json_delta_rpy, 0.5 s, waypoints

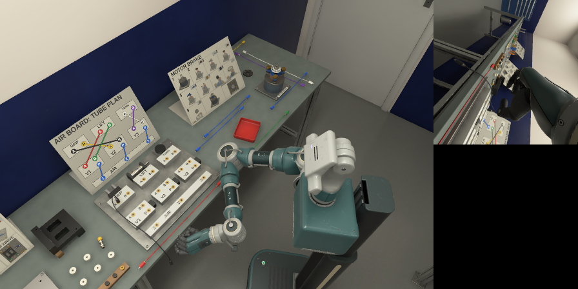R 503 79 919, 82 -39 -41, 44 90 1, 17, tips 17 24 107, 17 69 108, 6 43 74, -10 40 66, -21 39 60. Base. Camera 292 534 2100, 10 -61 -79, -99 -16 0

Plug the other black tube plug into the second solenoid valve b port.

{"arm": {"position": {"x": -71.7, "y": 33.3, "z": -119.6}, "rotation": {"roll": -0.9, "pitch": -0.1, "yaw": -1.0}, "thumb": {"thumb_x": 0.0, "thumb_y": -0.1, "thumb_z": 0.0}, "index": {"index_x": 0.3, "index_y": 0.6, "index_z": 0.2}, "middle": {"middle_x": 0.0, "middle_y": 0.1, "middle_z": 0.2}, "ring": {"ring_x": -0.1, "ring_y": 0.0, "ring_z": 0.0}, "little": {"little_x": 0.2, "little_y": -0.1, "little_z": 0.0}}, "base": {"forward": -0.1, "left": -0.1, "turn_left": 0.0}}
